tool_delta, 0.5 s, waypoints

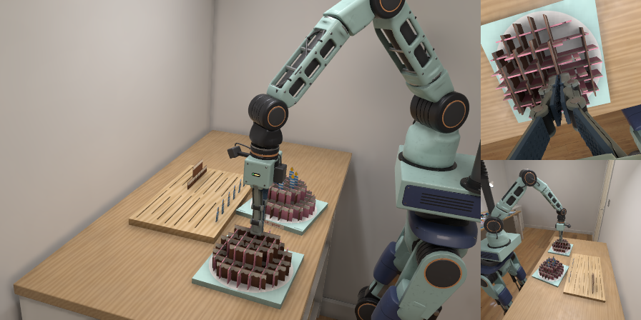R 75 559 971, 0 100 0, 35 0 94, 1. Base. Camera 669, 2 37 93, 100 -6 0

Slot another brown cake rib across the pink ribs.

R500500494500500500515 B500500500
